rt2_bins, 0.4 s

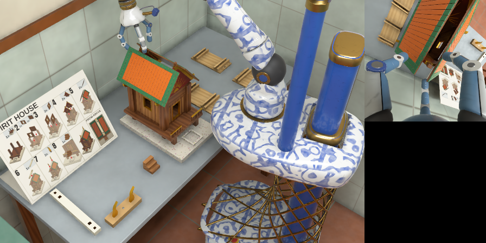R 542 -15 344, -27 8 -96, 27 96 0, 80, tips 0 -48 147, 42 24 147, -42 24 147. Base. Camera -162 1260 1408, 27 -65 -71, -92 -39 0

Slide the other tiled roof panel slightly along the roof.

0 123 130 128 128 128 128 111 128 128 128 128 128 128 128 128 128 128 128 128
